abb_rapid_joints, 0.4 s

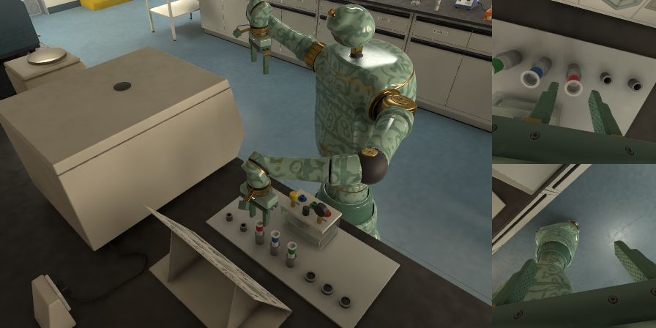R joints 129 58 -79 122 -111 144 -164, 328 -248 361, 0 0 -100, 0 -100 0, 110. L joints 103 44 -102 81 126 -100 92, 560 289 125, 0 0 -100, 42 -91 0, 44. Torso joints 319. Base. Camera 850 1004 990, -26 -72 -64, -93 36 -3
T_ROB_R: MoveAbsJ [128.7,58.3,-78.9,122.4,-111.2,144.1,-164.5], vmax, fine, tool0;
T_ROB_R: g_MoveTo 110.0;
T_ROB_L: MoveAbsJ [103.3,43.8,-101.7,81.1,126.1,-99.6,92.0], vmax, fine, tool0;
T_ROB_L: g_MoveTo 44.3;
Set_torso [319.4];
Set_base [0.0,0.0,0.0];

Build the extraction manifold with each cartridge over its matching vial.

T_ROB_L: MoveAbsJ [99.6,43.3,-101.8,80.5,122.2,-95.9,90.6], vmax, fine, tool0;
